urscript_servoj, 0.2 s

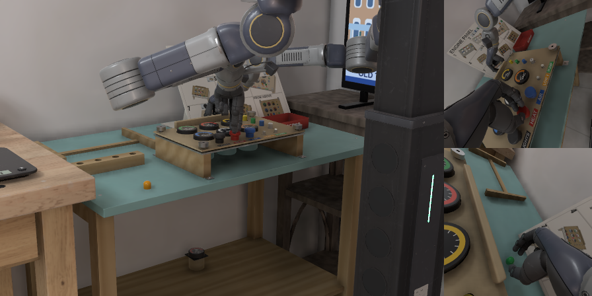R joints 27 67 -83 57 76 -47 -14, 645 -106 39, 0 0 -100, 77 64 0, 27, tips 15 27 124, 24 69 125, 6 68 125, -10 40 66, -21 39 59. L joints 46 67 -99 123 43 -66 41, 386 44 109, 1 0 -100, -76 65 -1, 8, tips 14 -35 123, 23 -60 125, 6 -57 122, -10 -40 62, -21 -39 56. Torso joints 572. Base. Camera -841 1024 500, 76 -58 -27, -61 -80 1
servoj([0.4751, 1.1720, -1.4467, 0.9902, 1.3187, -0.8202, -0.2424]) # right
rq_move(184) # right
set_thumb([0.015, 0.027, 0.124]) # right
set_index([0.024, 0.069, 0.125]) # right
set_middle([0.006, 0.068, 0.125]) # right
set_ring([-0.010, 0.040, 0.066]) # right
set_little([-0.021, 0.039, 0.059]) # right
servoj([0.8038, 1.1732, -1.7214, 2.1420, 0.7420, -1.1519, 0.7126]) # left
rq_move(234) # left
set_thumb([0.014, -0.035, 0.123]) # left
set_index([0.023, -0.060, 0.125]) # left
set_middle([0.006, -0.057, 0.122]) # left
set_ring([-0.010, -0.040, 0.062]) # left
set_little([-0.021, -0.039, 0.056]) # left
set_torso([0.572])
set_base([0.000, 0.000, 0.0000])

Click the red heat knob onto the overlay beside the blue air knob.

servoj([0.4691, 1.1540, -1.4448, 0.9696, 1.3166, -0.8048, -0.2619]) # right
rq_move(191) # right
set_index([0.023, 0.067, 0.125]) # right
set_middle([0.007, 0.068, 0.125]) # right
set_ring([-0.010, 0.040, 0.065]) # right
set_little([-0.021, 0.039, 0.060]) # right
servoj([0.8034, 1.1730, -1.7193, 2.1401, 0.7483, -1.1574, 0.7107]) # left
rq_move(255) # left
set_thumb([0.016, -0.044, 0.121]) # left
set_index([0.023, -0.056, 0.124]) # left
set_middle([0.006, -0.057, 0.123]) # left
set_ring([-0.010, -0.040, 0.061]) # left
set_little([-0.020, -0.040, 0.055]) # left
